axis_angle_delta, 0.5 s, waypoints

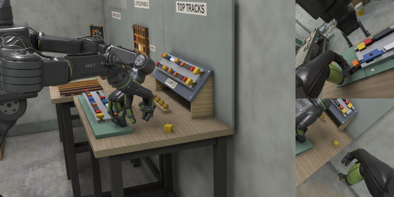R 402 -318 112, 0 0 -100, 95 30 0, 31, tips 15 24 124, 24 70 125, 6 70 125, -10 40 66, -22 39 59. L 384 -88 47, -3 0 -100, 99 11 -3, 13, tips 16 -32 124, 23 -60 125, 6 -59 125, -10 -43 56, -22 -42 51. Base. Camera 102 -1449 516, 27 92 -28, 95 -30 -6

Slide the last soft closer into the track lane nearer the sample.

right position: 0.0 -0.1 0.0; gripper: 3.0; thumb: 0.0 0.1 0.0; index: 0.0 0.0 0.0; middle: 0.0 0.0 0.0; ring: 0.0 0.1 -0.2; little: 0.0 0.0 0.0
left position: -1.0 1.4 0.0; rotation: 0.04 0.00 -1.00 9.3; gripper: 0.0; thumb: -0.1 -1.9 -0.6; index: -0.1 1.0 -0.3; middle: -0.1 1.1 -0.5; ring: 0.0 0.1 0.1; little: 0.0 0.0 0.0
base: 0.0 0.0 0.0
